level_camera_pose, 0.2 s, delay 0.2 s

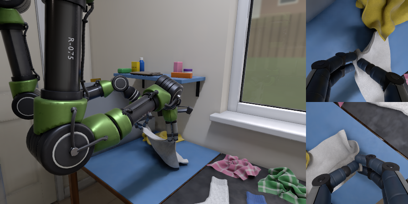R 81 301 707, 14 98 16, -1 16 -99, 0, tips 0 -4 141, 12 5 144, -12 6 144. L -48 315 881, 15 98 16, 98 -16 9, 1, tips 0 9 142, 12 -9 144, -12 -9 144. Base. Camera 467, 0 22 98, 100 -1 0
R520575427514598516499516401000t500500500i500500500m500500500 L488579470515598516598484509001t500500500i500500500m500500500 B500500500

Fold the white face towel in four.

R519560433521594525495526404000t500520488i500484492m500484492 L484563476522594525597477505000t500477487i500518492m500519491
